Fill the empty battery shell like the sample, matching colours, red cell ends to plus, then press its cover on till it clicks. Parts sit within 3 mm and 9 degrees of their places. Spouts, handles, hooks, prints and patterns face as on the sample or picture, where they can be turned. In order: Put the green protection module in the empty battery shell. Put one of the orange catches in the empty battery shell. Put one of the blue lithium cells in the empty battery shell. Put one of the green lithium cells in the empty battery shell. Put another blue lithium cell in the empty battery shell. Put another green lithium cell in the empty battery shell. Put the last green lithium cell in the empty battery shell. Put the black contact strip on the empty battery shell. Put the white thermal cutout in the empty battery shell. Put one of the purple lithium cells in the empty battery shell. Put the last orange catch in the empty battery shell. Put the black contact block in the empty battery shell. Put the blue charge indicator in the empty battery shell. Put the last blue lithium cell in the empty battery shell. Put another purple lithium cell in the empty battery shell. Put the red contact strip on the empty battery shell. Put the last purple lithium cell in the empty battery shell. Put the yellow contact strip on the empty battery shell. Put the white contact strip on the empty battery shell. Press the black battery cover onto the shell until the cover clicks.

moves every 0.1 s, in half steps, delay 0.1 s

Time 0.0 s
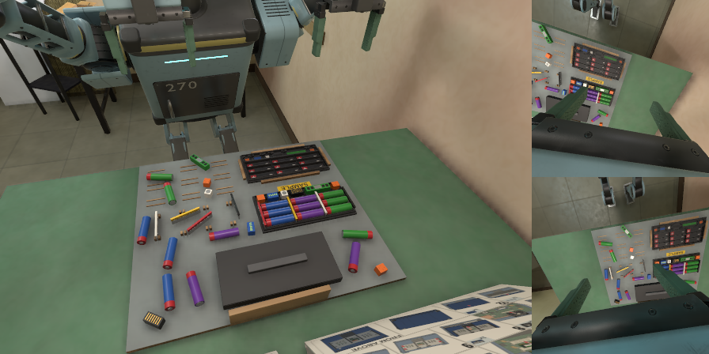C545 R456557380500600500595500531110e384528382 L546558407501600500595499532110e573521477

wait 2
L504500501
L509498505500498500500
L514498509498494499500
L519496513498492499500e503500522
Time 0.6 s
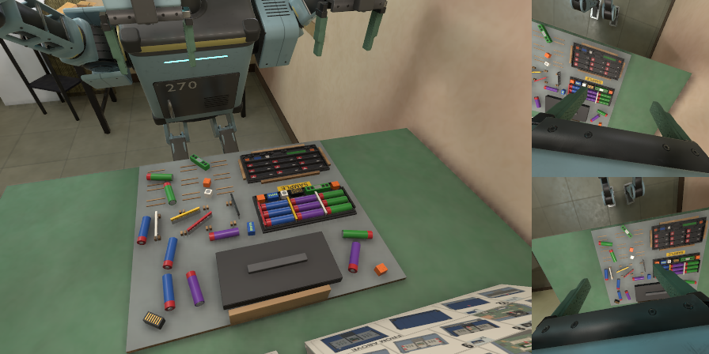C545 R456557380500600500595500531110e384528382 L547558407501600500594499533110e573522477

L521496518498492499500e503500527
L526496522497490501500e508502532
L532496524496488501500e511506536
L535498527496486501500e509508539
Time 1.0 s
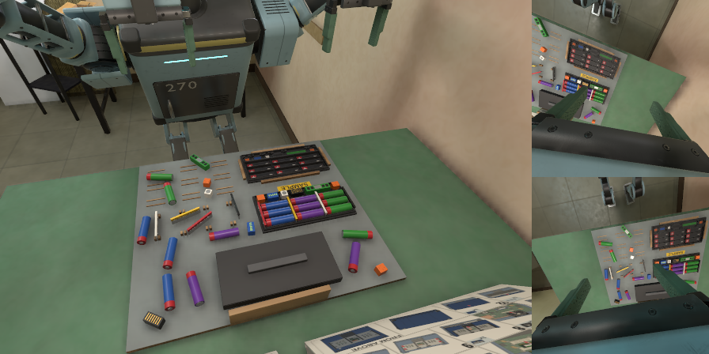C545 R456557380500600500595500531110e384528382 L552557411500600498592500540110e574522483

L536500532497486501500e511512542
L537500534497486503500e511514546
L540502537494484504500e512516551
L539506539494484504500e514522551
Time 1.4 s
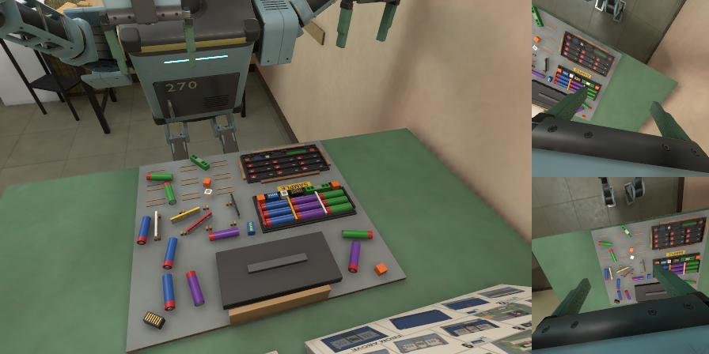C545 R456557380500600500595500531110e384528382 L560557418499600495587503549110e577525492

L538510543495484507500e514528551
L536514542497484508500e514532550
L534518542497484509500e514538550
L530522540494486511500e515542548
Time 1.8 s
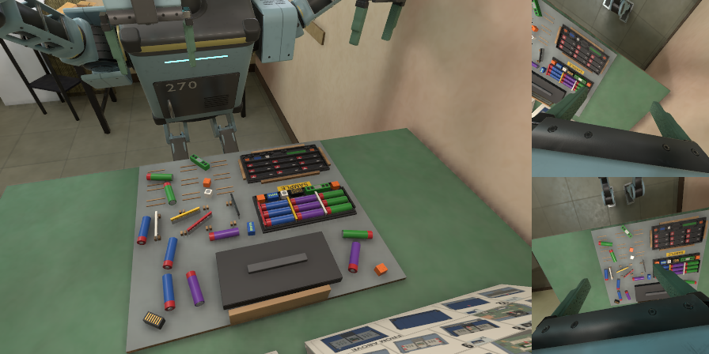C545 R456557380500600500595500531110e384528382 L568560427495599491580510559110e580530503

L525528538496488511500e516548546
L518532534495490513500e516552538
L513536528495492515500e518558534
L507540524497494516500e517558525
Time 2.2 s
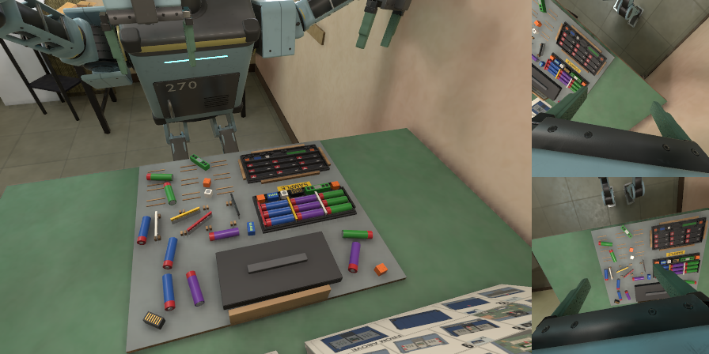C545 R456557380500600500595500531110e384528382 L573566435486598486573520565110e583541513

L500542517497496516500e517562519
L492542510497498516500e518566510
L484542503497502514500e518564498
L476542496497506514500e517560489
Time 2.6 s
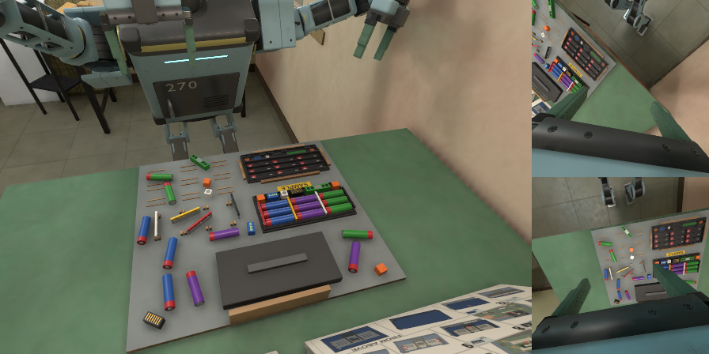C545 R456557380500600500595500531110e384528382 L572575438475595482569530566110e587555517

L469538491497508514500e517562483
L465534485498512512500e516558472
L458532481499514510500e515552465
Re500500500 L450530478499516510500e515548458
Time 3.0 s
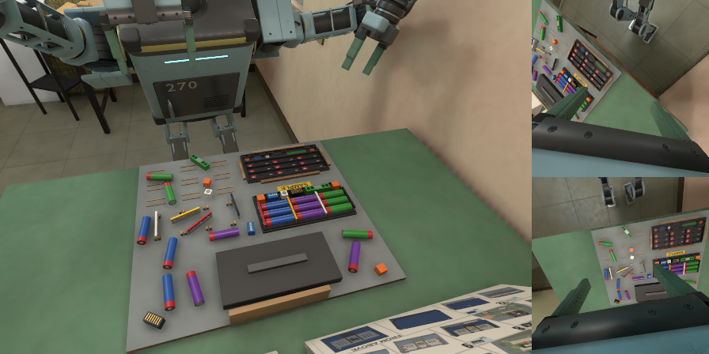C545 R456557380500600500595500531110e384528382 L565583436465592483570538560110e591568513

L447522477497518508500e513544450
L443516476497520503500e512534441
L441516475500522500500e510526440
L440510477499522497500e506516434
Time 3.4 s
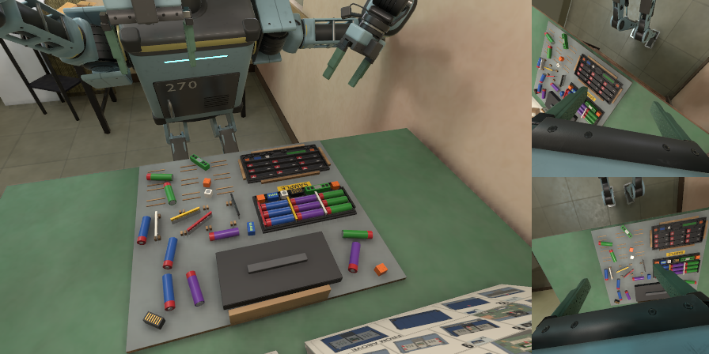C545 R456557380500600500595500531110e384528382 L554587431459590487576541550110e593577503

L440506479499522496500e504510434
L440506483500522494500e502502435
L443504486499522491500e500492441
L446502490500522489500e497484442
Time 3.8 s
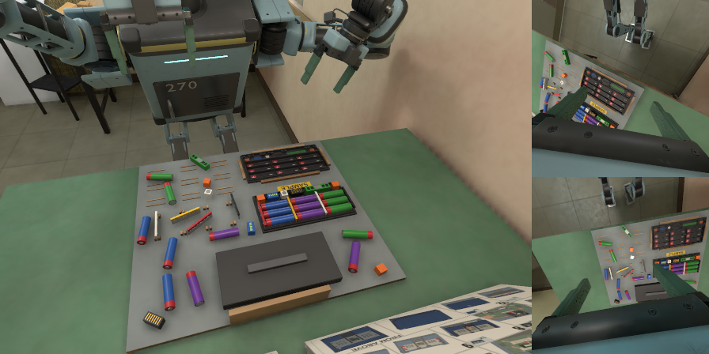C545 R456557380500600500595500531110e384528382 L541589427461592494585538536110e594580489

L450500491500522487500e495480441
L453500494498520487500e492478444
L456500497499518485500e492472451
L462500499499516485500e489468454
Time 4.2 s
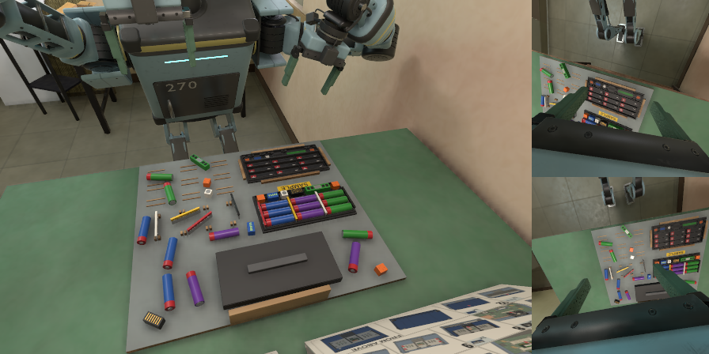C545 R456557380500600500595500531110e384528382 L530589425470595498593530522110e593576476

L466502501499516485500e487466457
Re500500500 L472502501500514483500e488468462
L476502502500512483500e485468463
L480502503499510485500e487468472
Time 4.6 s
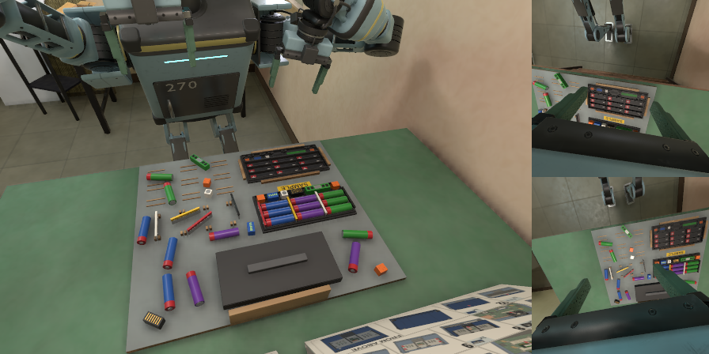C545 R456557380500600500595500531110e384528382 L523590425482598501598517511110e591568467

L482502502498510487500e487470476
L486500504498508487500e488474479
L489500502498506487500e489470483
L492502504500506489500e491476488
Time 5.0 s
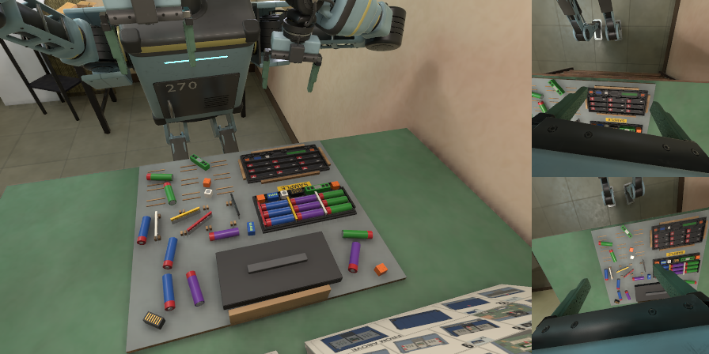C545 R456557380500600500595500531110e384529382 L520590426493600500600507505110e588562461

L493500502499504491500
L495500502500502494500
L497500501499502496500e495488496
hold
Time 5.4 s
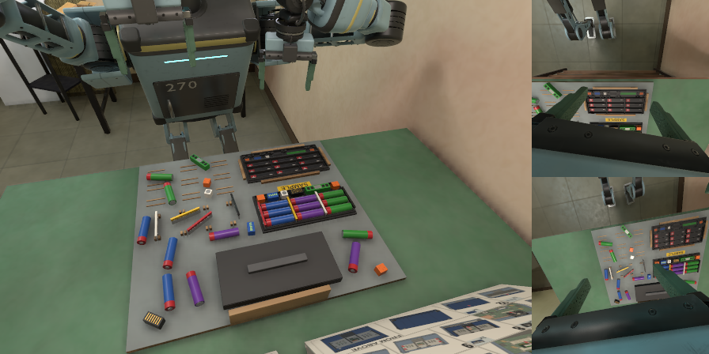C545 R456557380500600500595500531110e384528382 L519590426499600500600501502110e586558458

hold
hold
R499506497500504500465 L494500498500502500464
R497514490500512500500 L484502492500506500500
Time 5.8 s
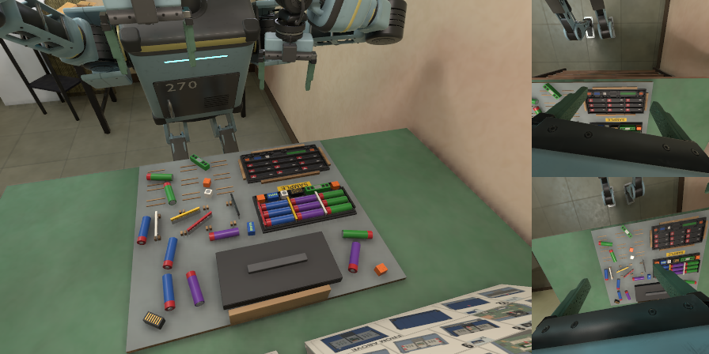C545 R456557380500600500595500530110e384528382 L519590426500600500600500502109e586557458

R491536478500528500500 L462504480500514500500
R487558464500544500500 L439508468501522498500
R481580451500560500500 L419522454501528498500
R478592443500572500500e468528489 L404538447500532500500
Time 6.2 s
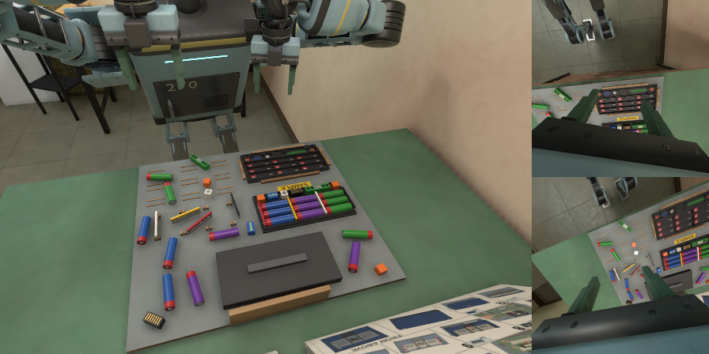C545 R454567374499600500600501506075e381531381 L509591421501600500599499489074e581556449

R477598439500578500500 L398552447499536502500
R479598440500578500500 L398562447500536500500e417524409
R478600441500576500500 L398568445500536500500e414528419
R478598441498576499500 L398570445499536502500e409532428
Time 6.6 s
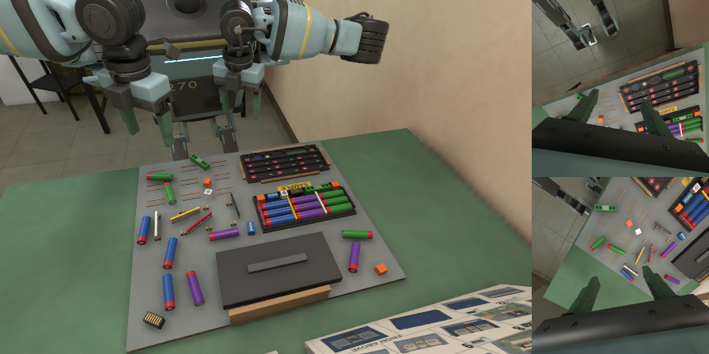C545 R449588361499600500587501451075e375538378 L487603410501600501593500464074e564559428

R479598440498578499500e489520494 L400568448499536502500e409536438
R479596440498578499500e492538487 L407562450497534501500
R478594441500574500500e493548483 L427550460497526501500
R479590446500570500500 L449536471500518500500
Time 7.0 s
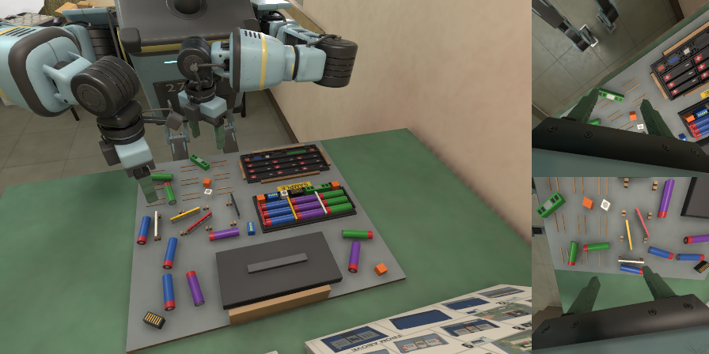C545 R444609349499600500547501412075e372546375 L467617400500600500581500442074e544566414

R486570457498556499500 L472520484500510500500
R489550471498540499500 L489508494
R495526483498522499500
R498510495500508500500 L500500500499500502500
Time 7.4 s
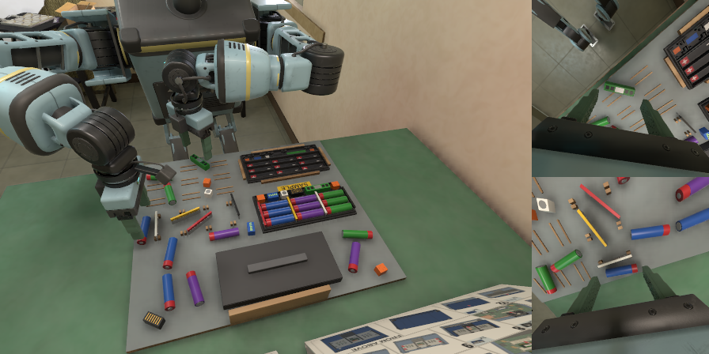C545 R441623340499600500511500401075e372553372 L461620397501600501577500436074e537569411

R501502498
hold
hold
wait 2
L501508503498502499500
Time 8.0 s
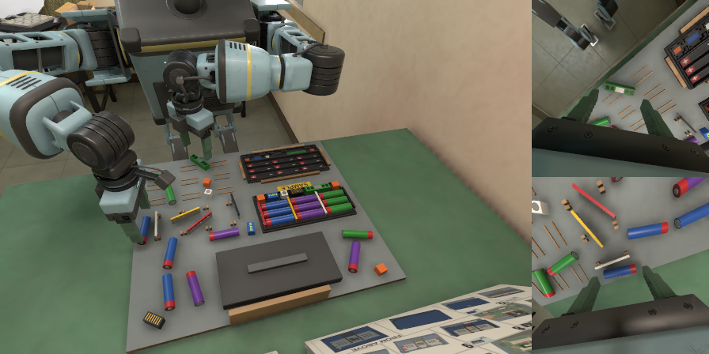C545 R441624340499600500510500400075e373554372 L461620397500600500577500436074e537569411

L501520504
L501530504
L499532502
L500530500
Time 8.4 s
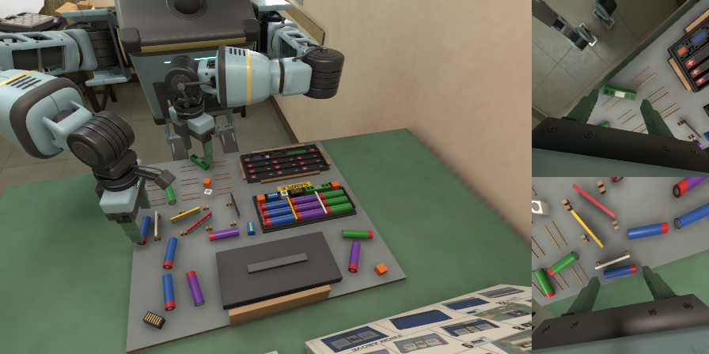C545 R441623340499600500510500400075e373554372 L462625397500600500577500436074e538571411

L500526500500502500500
L500518500
L500510500
hold
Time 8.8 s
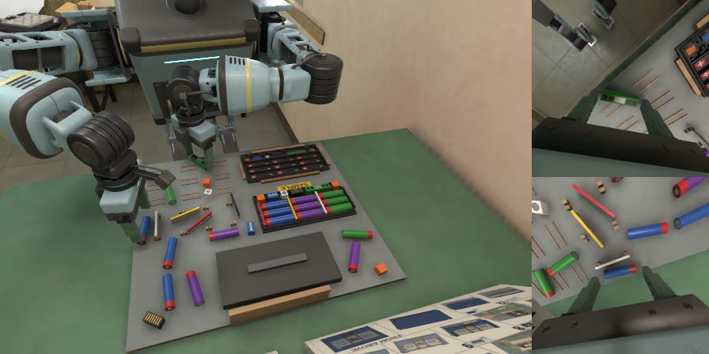C545 R441623340499600500510500400075e373554372 L462630397500600500576500435074e538574411

hold
L500500500500500500487
hold
hold
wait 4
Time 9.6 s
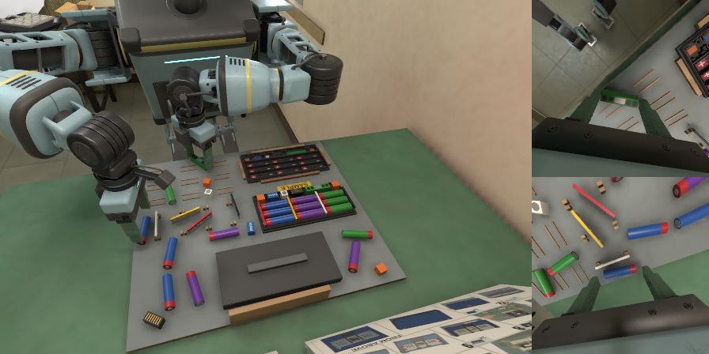C545 R441623340499600500510500400075e373554372 L462630397500600500576500435064e538575411

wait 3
L500494500
L500484500
L504468501500498500500
L514454503500494500500
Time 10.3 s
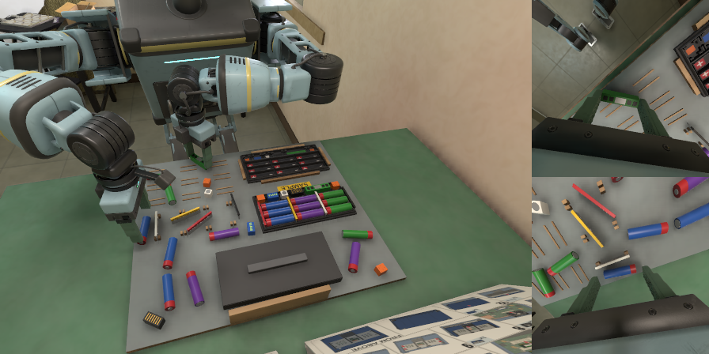C545 R441623340499600500510500400075e373554372 L462629397500600500576500435063e538574411

L540458508500484500500
L565468514500474500500e560476528
L595484521500462500500
L615494523500454500500
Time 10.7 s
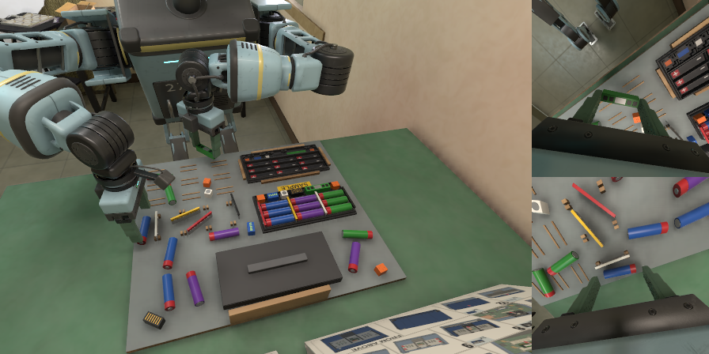C545 R441624340499600500510500400075e373554372 L469620399500600499583500444063e545569414

L626502527500450500500
L628500528500450500500
L626500527500450500500e600502597
L626500527502448501500e592502607
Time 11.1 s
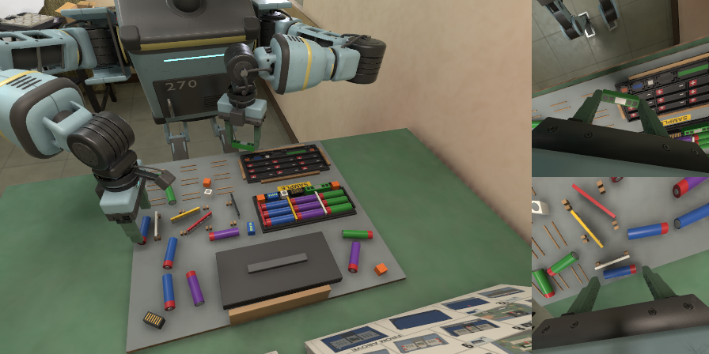C545 R441624340499600500510500400075e373553372 L495620404500600499597500476063e568570430

L622504526502450501500e580504611
R500498500 L615508523500454500500
L589514519501464498500
L561514513501476498500
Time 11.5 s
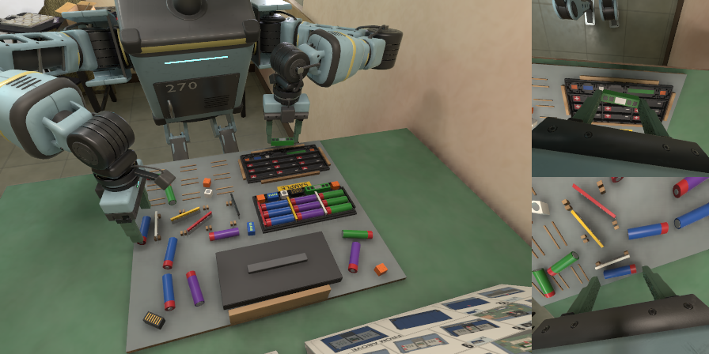C545 R441624340499600500510500400075e372554372 L521621410499600499599501513063e586571453

L532512507501488498500
L512506502
L501500498500500500500
hold
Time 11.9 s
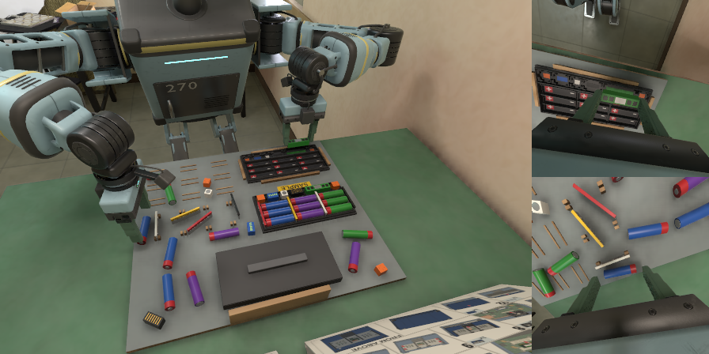C545 R441623340499600500510500400075e372554372 L530623412500600499597500524063e589573461

L500500500
hold
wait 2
L498510499
L498520499
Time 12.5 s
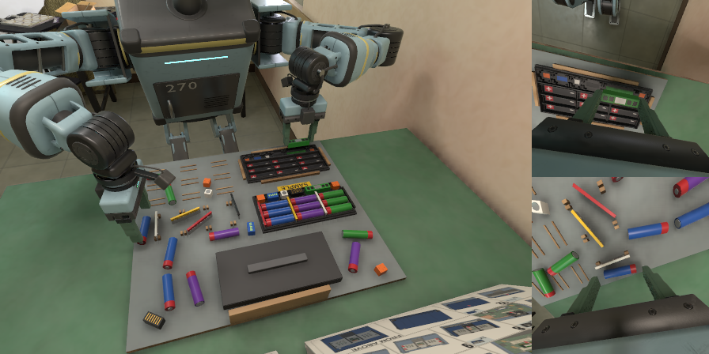C545 R441624340499600500510500400075e372554372 L530623412500600499597500524063e589573461

L498524499
L501522498
L501518498
L500514500
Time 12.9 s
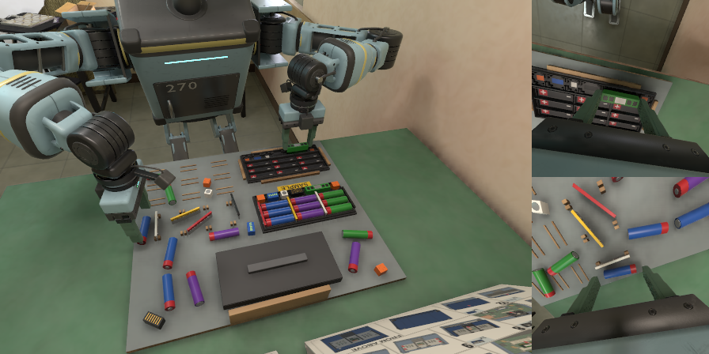C545 R441624340499600500510500400075e372554372 L529627412500600499597500524063e589575461

L500508500
L500504500
hold
hold
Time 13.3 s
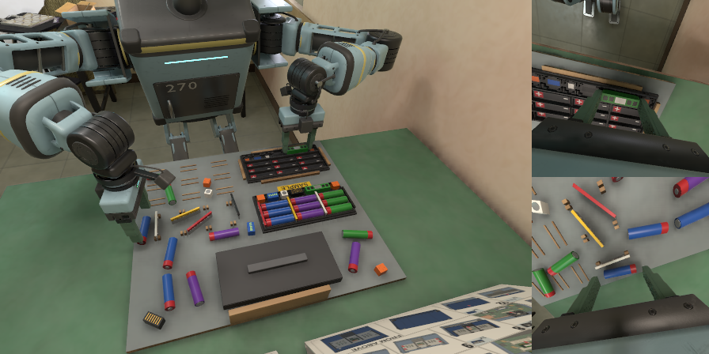C545 R441623340499600500510500400075e372554372 L529629411500600499597500524063e589576461

L500502500502500501505
hold
hold
hold
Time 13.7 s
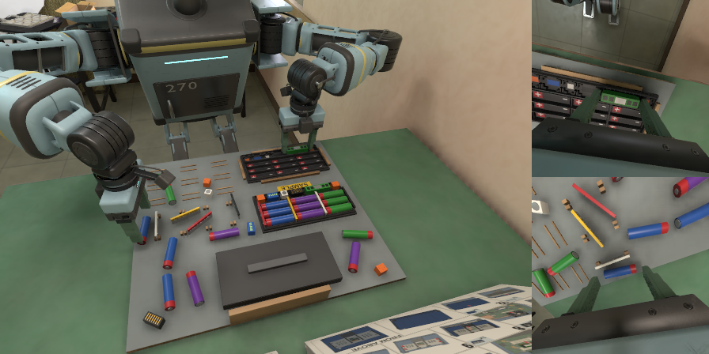C545 R441623340499600500510500400075e372554372 L529630411500600500597500524068e589576461

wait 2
L500492500
L498484499
L486468493500502500500
L468458482500506500460e484474462
L438462465500512500460e464472428
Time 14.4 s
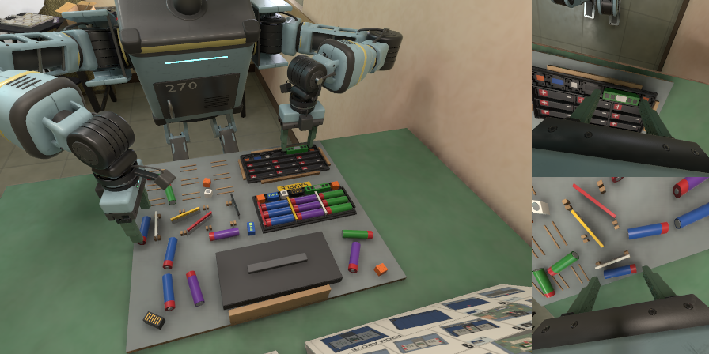C545 R441623340499600500510500400075e372554372 L528626411500600500597500524068e589575459

L410474449500516500460e444478400
L387488437500520500500e421486381
L378496432498522499500
L372500430498522499500
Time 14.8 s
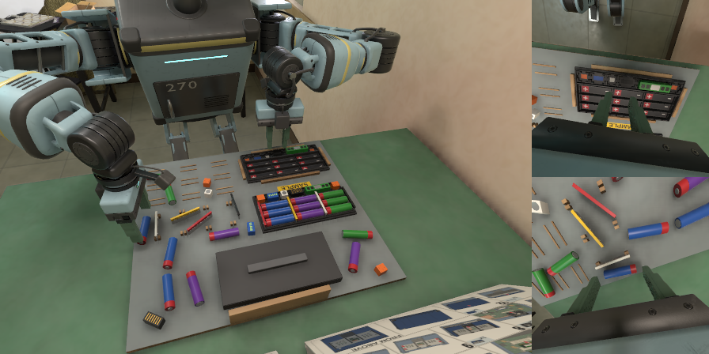C545 R441624340499600500510500400075e373554372 L511620401500600500599500513026e577570440

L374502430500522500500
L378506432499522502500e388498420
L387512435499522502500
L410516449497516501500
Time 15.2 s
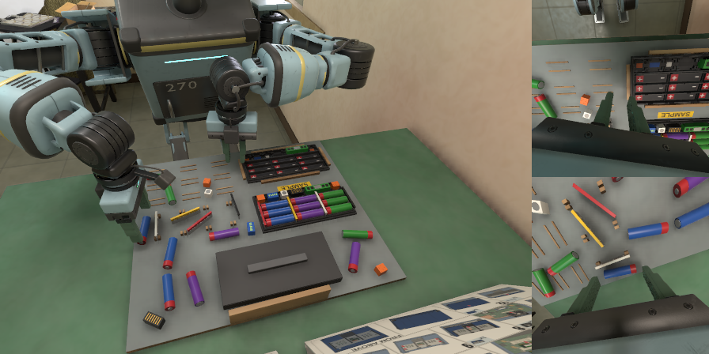C545 R441623340499600500510500400075e373554372 L484620386500600500600500497026e554569419

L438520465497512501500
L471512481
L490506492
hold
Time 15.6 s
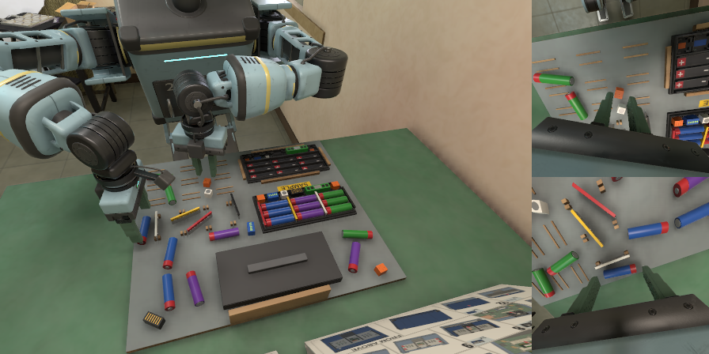C545 R441624340499600500510500400075e373553372 L470624378500600500599500487026e539571412

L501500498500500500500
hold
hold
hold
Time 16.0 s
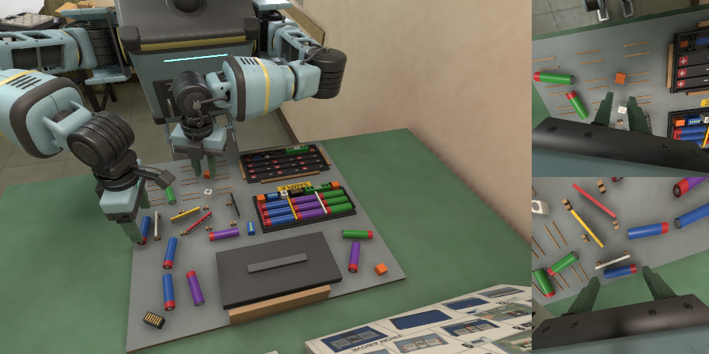C545 R441624340499600500510500400075e373553372 L469624378500600500599500487026e539571412

L499496510
L499494521500502500500
L498498531
L496504537500502500500
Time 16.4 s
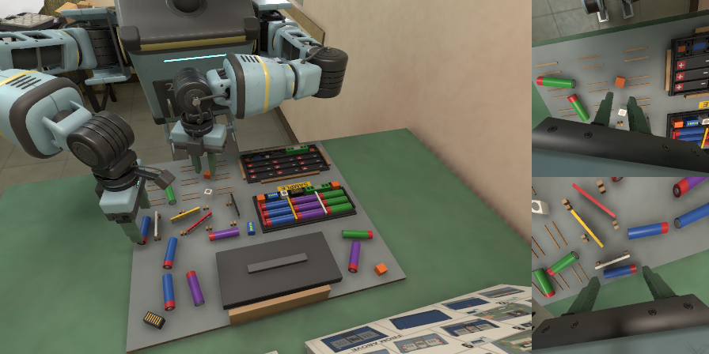C545 R441624340499600500510500400075e373553372 L469623381500600499599500486026e540571412

L497506527
L499504510
L499502502
hold
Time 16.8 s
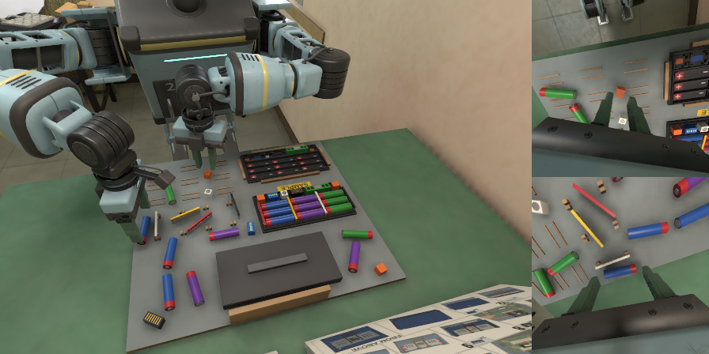C545 R441623340499600500510500400075e373553372 L469624385500600499599500486026e541572412

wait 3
L500510500
L499522502
L499528502e500504500
L500526500e500506500
